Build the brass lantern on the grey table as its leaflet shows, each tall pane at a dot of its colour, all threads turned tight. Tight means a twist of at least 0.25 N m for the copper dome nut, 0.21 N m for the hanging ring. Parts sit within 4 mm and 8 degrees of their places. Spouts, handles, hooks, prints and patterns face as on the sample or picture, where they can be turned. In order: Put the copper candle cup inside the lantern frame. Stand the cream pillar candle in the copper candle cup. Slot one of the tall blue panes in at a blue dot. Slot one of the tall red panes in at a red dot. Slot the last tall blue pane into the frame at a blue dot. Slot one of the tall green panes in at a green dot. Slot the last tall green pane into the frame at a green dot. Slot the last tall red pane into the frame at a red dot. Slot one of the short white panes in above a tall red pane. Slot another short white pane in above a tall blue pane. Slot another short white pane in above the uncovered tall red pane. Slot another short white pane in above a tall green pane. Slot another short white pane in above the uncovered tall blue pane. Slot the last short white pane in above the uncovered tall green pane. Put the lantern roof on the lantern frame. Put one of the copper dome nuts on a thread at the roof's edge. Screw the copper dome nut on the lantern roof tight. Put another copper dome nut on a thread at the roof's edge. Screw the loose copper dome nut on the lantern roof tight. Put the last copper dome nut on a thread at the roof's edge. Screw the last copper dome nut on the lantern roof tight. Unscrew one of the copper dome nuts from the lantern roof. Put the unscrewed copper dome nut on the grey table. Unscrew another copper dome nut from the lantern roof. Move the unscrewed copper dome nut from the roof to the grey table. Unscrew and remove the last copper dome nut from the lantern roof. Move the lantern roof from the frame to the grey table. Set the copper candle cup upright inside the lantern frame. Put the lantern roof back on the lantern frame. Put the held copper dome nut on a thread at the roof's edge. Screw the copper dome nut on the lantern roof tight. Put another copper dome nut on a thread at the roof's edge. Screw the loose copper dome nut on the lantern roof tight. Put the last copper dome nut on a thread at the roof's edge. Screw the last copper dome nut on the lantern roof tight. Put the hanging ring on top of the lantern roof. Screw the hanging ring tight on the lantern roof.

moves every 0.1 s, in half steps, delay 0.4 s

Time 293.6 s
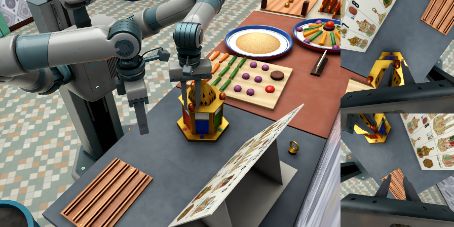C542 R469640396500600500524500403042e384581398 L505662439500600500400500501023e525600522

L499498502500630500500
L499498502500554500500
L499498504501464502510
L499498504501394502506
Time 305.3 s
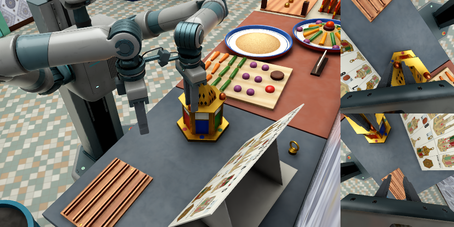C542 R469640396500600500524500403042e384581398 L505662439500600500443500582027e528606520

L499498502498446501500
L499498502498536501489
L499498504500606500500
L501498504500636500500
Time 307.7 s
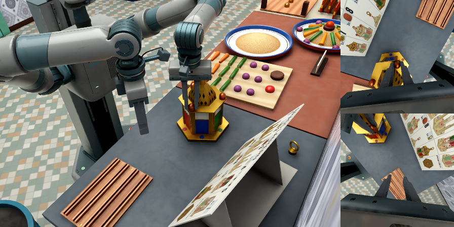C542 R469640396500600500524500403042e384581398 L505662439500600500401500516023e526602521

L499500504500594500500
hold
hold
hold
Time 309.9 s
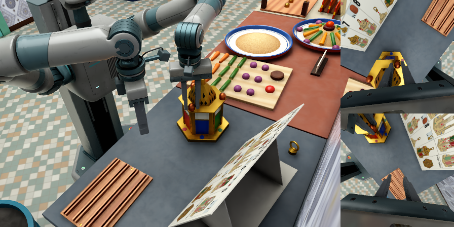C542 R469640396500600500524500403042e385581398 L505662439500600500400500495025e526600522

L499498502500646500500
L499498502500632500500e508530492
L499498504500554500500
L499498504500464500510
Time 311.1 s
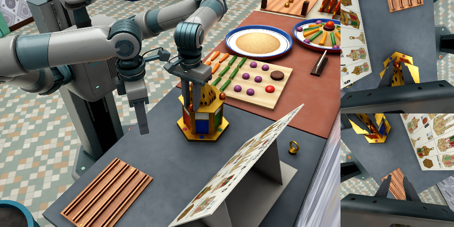C542 R469640396500600500524500403042e384581398 L505662439500600500415500552027e528606520

L499500502498608501500
L501500502498636501500
L501500502500646500500
L501500502500648500493
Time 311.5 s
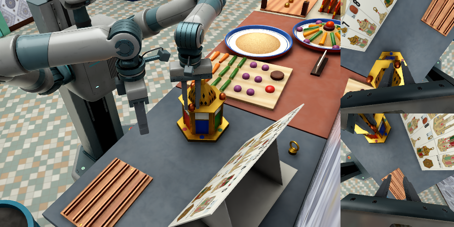C542 R469640396500600500524500403042e385581398 L505662439500600500400500502023e526601521

L499498502500648500504e509532489
L499498502498632501500
L499498504498556501500
L499498504500464500510
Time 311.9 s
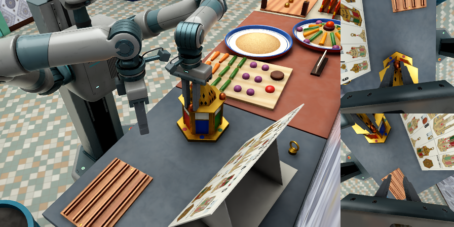C542 R469640396500600500524500403042e385581398 L505662439500600500423500564022e528605521

L499498504500394500505
L499498502500364500500
L498498501498356501500e490470507
L499498502500354500500
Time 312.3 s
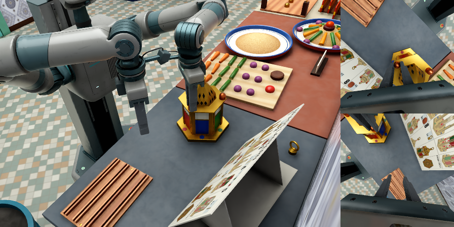C542 R469640396500600500524500403042e384581398 L505662439500600500473500596033e529609519

L501498502499352498500
L501498502499368498500
L501498502500442500500
L499498502498530501488
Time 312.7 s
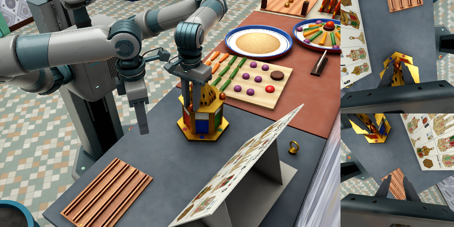C542 R469640396500600500524500403042e384581398 L505662439500600500415500552027e528606520

L499500502500598500500e510526493
L501500504500628500500
L501500502500636500500
L501500504498638501500
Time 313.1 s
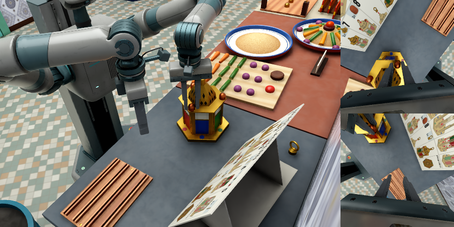C542 R469640396500600500524500403042e385581398 L505662439500600500400500495025e526601521

L499500504500638500500
L499500504500632500500e508530492
L499500504500596500500
hold
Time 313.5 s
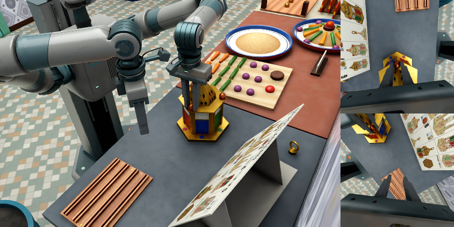C542 R469640396500600500524500403042e384581398 L505662439500600500419500559023e528605521

hold
hold
hold
hold
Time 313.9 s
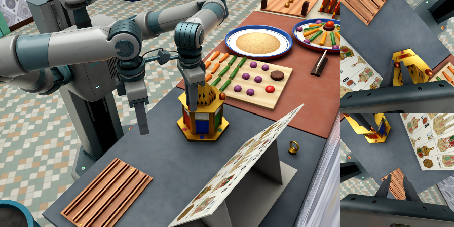C542 R469640396500600500524500403042e384581398 L505662439500600500476500597023e529610519

L499500504500458500510
L499500504500414500505
L499498502500378500500
L499496502500366500500
L499496502500364500500e488466508
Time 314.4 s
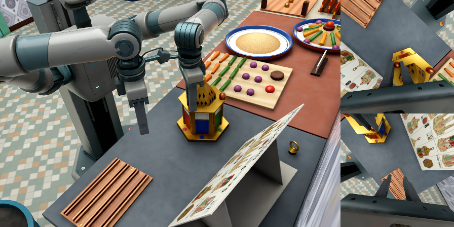C542 R469640396500600500524500403042e384581398 L505662439500600500477500597025e529610519

L501498502500364500500
L501498502498364499500
L501498502498378499500
L499498502500452500500
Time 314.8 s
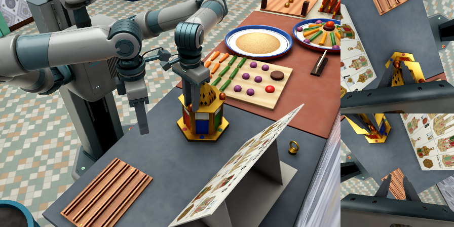C542 R469640396500600500524500403042e385581398 L505662439500600501423500564028e528605520

L499498502500540500488
L499500502500608500500
L501500502500638500500
L501500502500646500500e512536490
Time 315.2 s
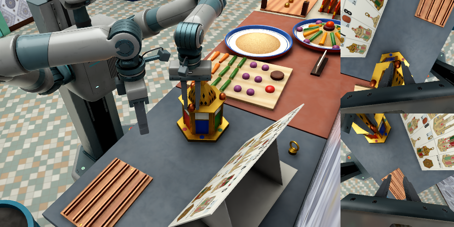C542 R469640396500600500524500403042e385581398 L505662439500600500400500495028e526600522

L501500502500648500500
L499500502500648500500
L499500502500632500500
L499500504500554500500
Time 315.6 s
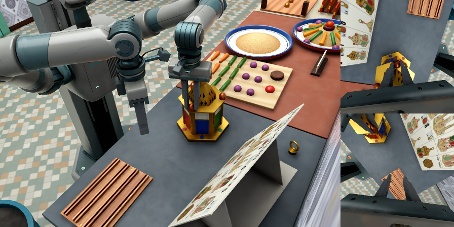C542 R469640396500600500524500403042e385581398 L505662439500600500407500538022e527604521

L499500504500464500510
L499498504500394500505e493478506
L499498502500364500500
L499496502498356501500
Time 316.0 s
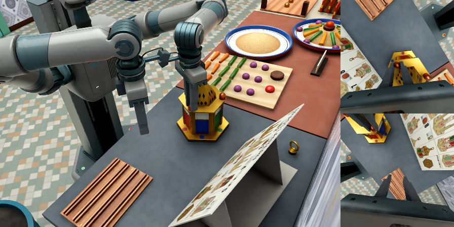C542 R469640396500600500524500403042e384581398 L505662439500600500465500594022e529609519

L499498502498354501500
L501498502498352501500e486464508
L501498502500368500500
L499498502500446500500
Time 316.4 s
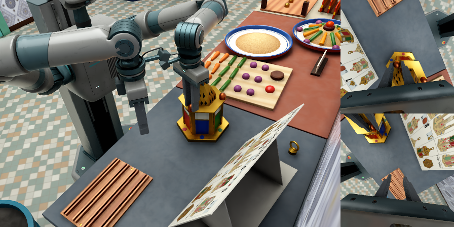C542 R469640396500600500524500403042e384581398 L505662439500600500435500576027e528607520

L499498502500536500489
L499498502500606500500
L501500502500636500500
L501500502500646500500
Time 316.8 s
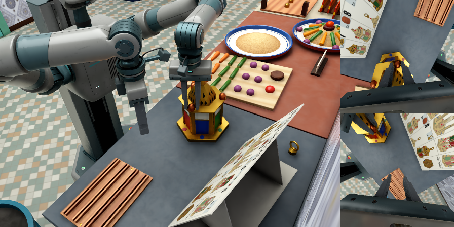C542 R469640396500600500524500403042e385581398 L505662439500600500400500504027e526601522

L499498502500648500500e511536489
L499498502500648500493
L499498502500632500504
L499498502500554500500
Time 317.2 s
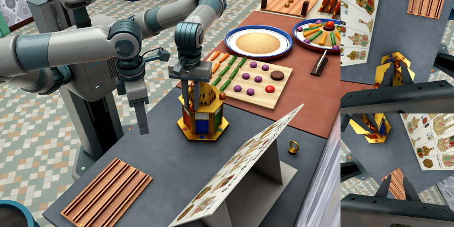C542 R469640396500600500524500403042e385581398 L505662439500600500412500547022e528606520

L499498504500464500510
L499498504500394500505e493478506
L499498502500364500500
L499498502500356500500
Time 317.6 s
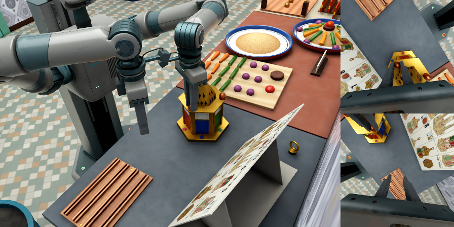C542 R469640396500600500524500403042e384581398 L505662439500600500465500594022e529609519

L499498502498354501500
L501498502498352501500e488468508
L501498502498368501500
L501498502500442500500
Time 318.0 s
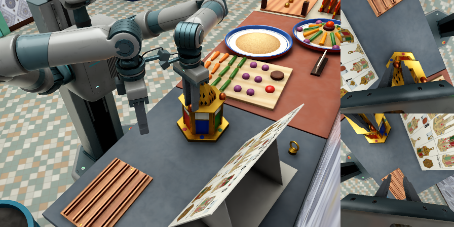C542 R469640396500600500524500403042e384581398 L505662439500600500435500576027e528607520

L499498502500530500488
L499500502500598500500
L501500502500628500500
L501500502500636500500e512536490
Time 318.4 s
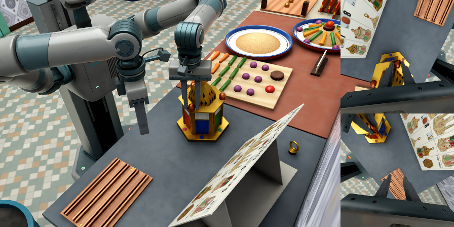C542 R469640396500600500524500403042e384581398 L505662439500600500400500496027e526601522

L501500502500638500500
L499500502500640500500
L499500504500634500500
L499500504500598500504
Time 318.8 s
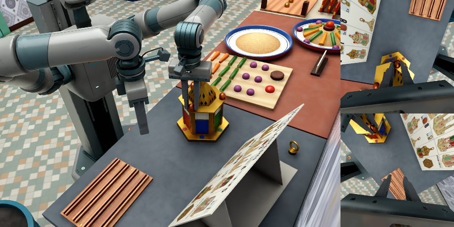C542 R469640396500600500524500403042e385581398 L505662439500600500406500534023e527604521

L499500504501556502500
hold
hold
L497500503500504500500
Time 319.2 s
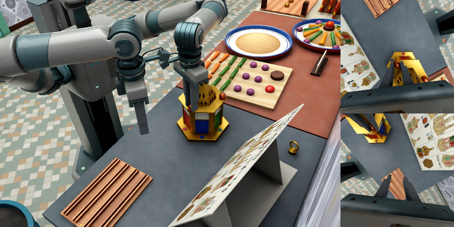C542 R469640396500600500524500403042e385581398 L505662439500600500463500593023e529610519

hold
hold
hold
L497500503500456500510e496490501
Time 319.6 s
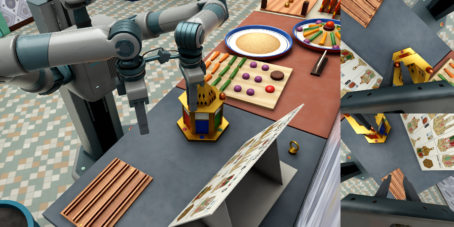C542 R469640396500600500524500403042e384581398 L505662439500600500477500597023e530611519

L497500503500410500505
L499498504500372500500
L499496504500368500500
L501498502498404501500
L501498502500446500500
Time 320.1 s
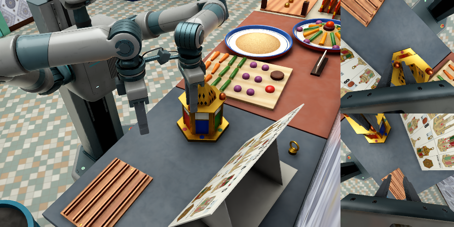C542 R469640396500600500524500403042e384581398 L505662439500600500467500594033e529611519

hold
hold
L499498502
L499498502498502501484
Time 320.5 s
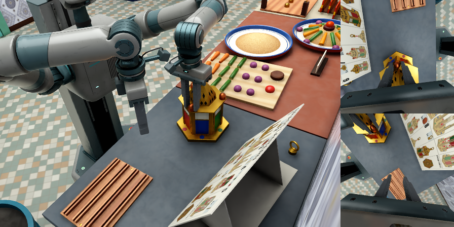C542 R469640396500600500524500403042e384581398 L505662439500600500415500552028e528606520

hold
hold
L499498502500500500500
L499498502500506500500e498498499
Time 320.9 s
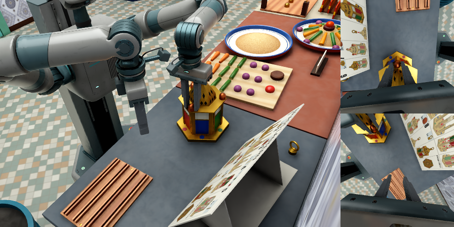C542 R469640396500600500524500403042e384581398 L505662439500600500413500550028e528606520

L499498502500532500500
L499498502500564500500
L499498502500592500500
L499498502500598500500
L499498502500572500500
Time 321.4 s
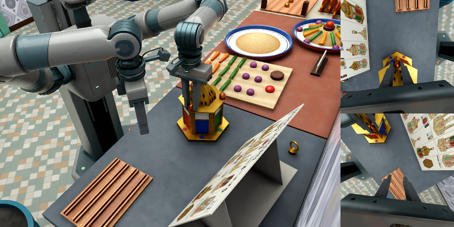C542 R469640396500600500524500403042e385581398 L505662439500600500415500553022e528605521

hold
L499498502500518500500
hold
hold
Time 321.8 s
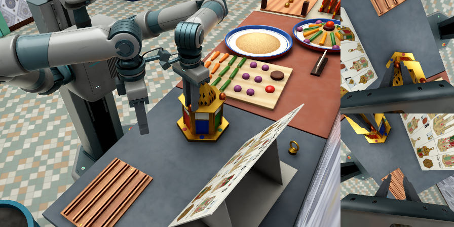C542 R469640396500600500524500403042e385581398 L505662439500600500445500583022e529608520

hold
L499498504500504500510
L499498504500504500507
hold
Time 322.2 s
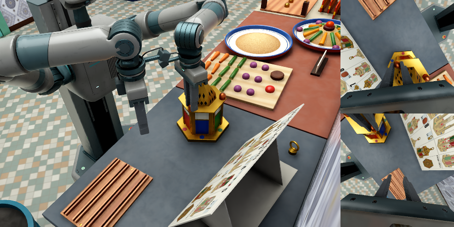C542 R469640396500600500524500403042e384581398 L505662439500600500453500588022e529609519

hold
L499488502
L499468502
L511446516
L532432541
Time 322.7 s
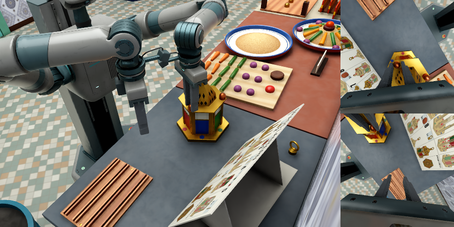C542 R469640396500600500524500403042e384581398 L505662439500600500454500589029e529609519

L557438569e521472567
L576458591e531468595
L583482595500500500500e534478598
L580502584e532494584
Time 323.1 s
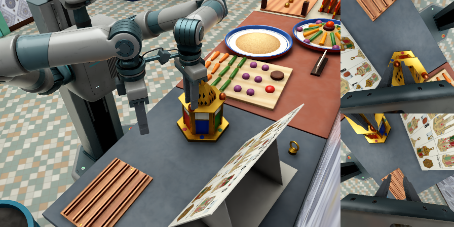C542 R469640396500600500524500403042e384581398 L506657440500600500455500589029e529606521

L558510558
L534520538
hold
hold
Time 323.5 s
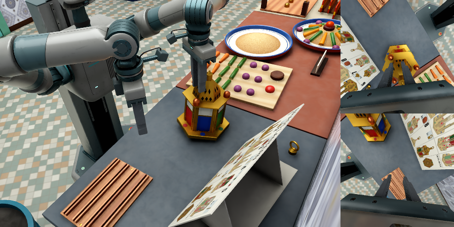C542 R468640396500600500524500403042e384581398 L514649451499600499455500589029e532602533

hold
hold
L511530518
hold
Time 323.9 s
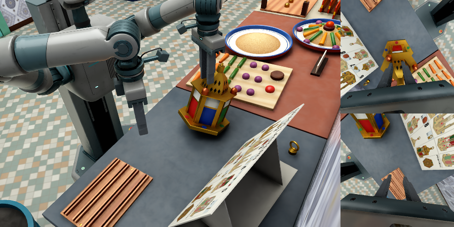C542 R469640396500600500524500403042e385581398 L520646456500600497456503590030e534601540

R502498506 L510530520 B501499500
R503498510 L510530522 B502498500
R501498512 L509530524 B503497500
R502498516 L510530526 B504497500
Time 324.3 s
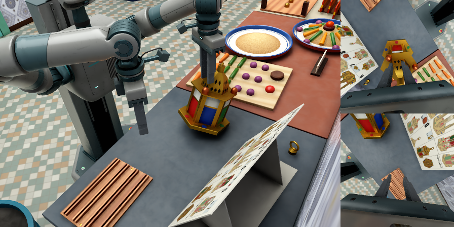C542 R469640396500600500524500403042e385581398 L520646457500600497456503590030e534601540

R502498520 L509530531 B505496500
R500498523 L508530535 B506495500
R499498525 L506530538 B507494500
R497498528 L505530540 B508493500
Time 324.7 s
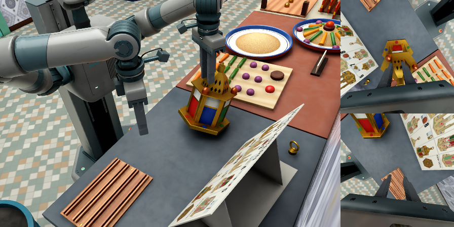C542 R469640396500600500524500403042e385581397 L520646456500600497456503590030e535601540

R499498532 L506530542 B509492500
R500498535 L507530546 B510491500
R500498537 L505530548 B510491500
R498498538 L506530550 B511491500
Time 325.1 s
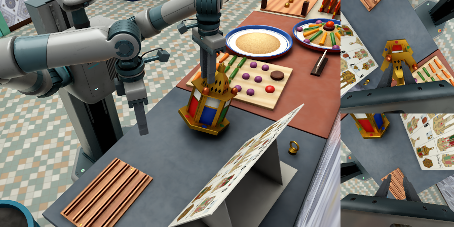C542 R469640396500600500524500403042e385580394 L520646456500600497456502590030e536601539

R497498540 L504528553 B511490500
R497498542 L505530555 B512489500
R498498544 L503530555 B512489500
R496498545 L503530555 B513489500
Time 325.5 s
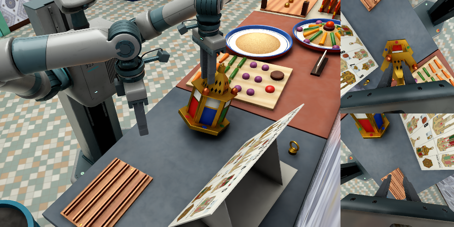C542 R469640395500600500524500403042e385578389 L520646456500600498456502590030e538601538

R499498548500500500500 L504528557 B513489500
R497498549 L504528559 B513488500
R497498547e500486515 L504528559 B513488500
R497498547 L502528560e509510541 B513488500
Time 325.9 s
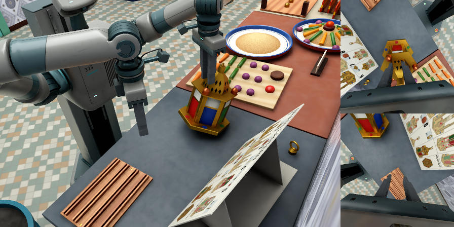C542 R469640395500600500524500403042e386577384 L520647456500600498455502590030e541601537

R497498547 L502528558e508510542 B514488500
R497498549 L504528559 B513489500
R497498547 L504528557 B513489500
R498498546 L504528557 B512489500
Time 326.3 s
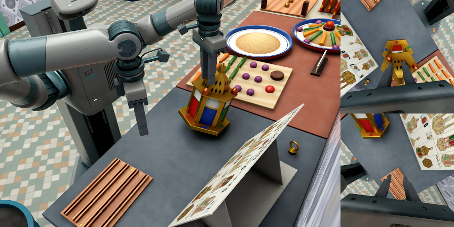C542 R469640395500600500524500403042e386574379 L520647456500600498455502590030e543602537

R498498546 L503528555 B512489500
R497498542 L503528553 B512490500
R497498542 L504528553 B512490500
R499498540 L504528551 B511490500
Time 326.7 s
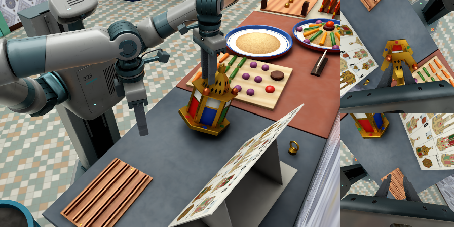C542 R469640395500600500524500403042e387573375 L520646456500600498455502590030e544602536

R498500536 L505528548 B510491500
R497500534 L502528545 B509492500
R499498534 L504528545 B508493500
R500498531 L505528540 B507494500
